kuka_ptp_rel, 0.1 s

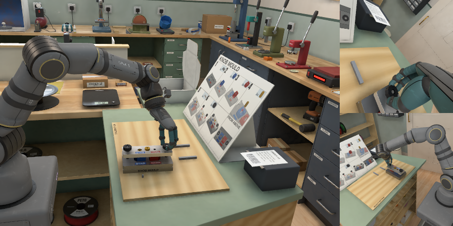R joints 21 28 47 94 -58 77 111, 517 26 938, 1 1 -100, 37 -93 -1, 17, tips 8 26 104, 21 54 105, 4 56 105. Torso joints 473. Base. Camera 305 -785 1398, 24 89 -39, 97 -23 5

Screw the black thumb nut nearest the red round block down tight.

PTP_REL {A1 -1.03, A2 1.07, A3 -0.77, A4 -1.85, A5 0.86, A6 1.96, A7 2.16}
GRIP(2.6)
SET_thumb({thumb_x 0.4, thumb_y -1.9, thumb_z 1.0})
SET_middle({middle_x 0.0, middle_y 0.9, middle_z 0.0})
